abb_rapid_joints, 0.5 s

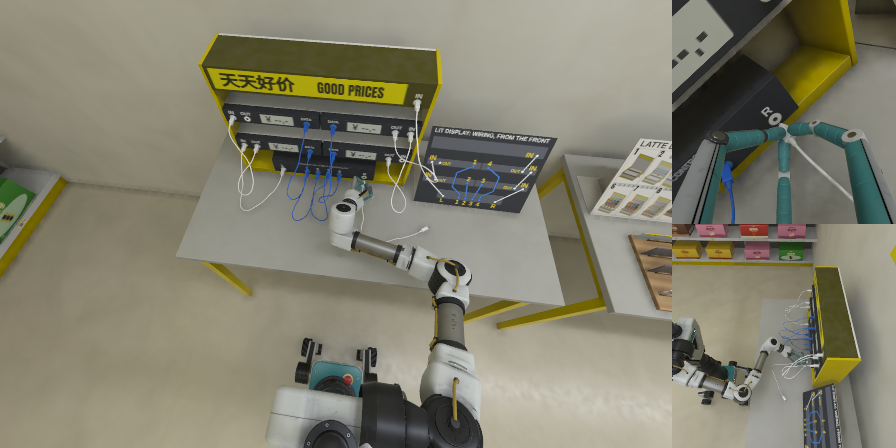R joints 73 17 -89 92 8 -86 -111, 800 -10 52, 84 -19 -52, -55 -30 -78, 5, tips 0 -4 198, 10 6 198, -10 6 199. Torso joints 256. Base. Camera 149 5 960, 45 6 -89, 14 -99 0
MoveAbsJ [73.1,17.1,-88.7,91.8,7.5,-85.9,-111.2], vmax, fine, tool0;
g_MoveTo 5.2;
Set_thumb [0.0,-3.8,198.0];
Set_index [10.3,5.8,198.5];
Set_middle [-9.8,5.9,198.5];
Set_torso [255.9];
Set_base [0.0,0.0,0.0];

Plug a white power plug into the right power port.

MoveAbsJ [73.2,17.0,-89.4,89.2,5.8,-82.6,-110.8], vmax, fine, tool0;
g_MoveTo 10.4;
Set_thumb [0.0,6.2,194.5];
Set_index [-13.7,-3.3,188.4];
Set_middle [14.2,-3.3,188.5];
Set_base [0.0,-0.1,0.0];
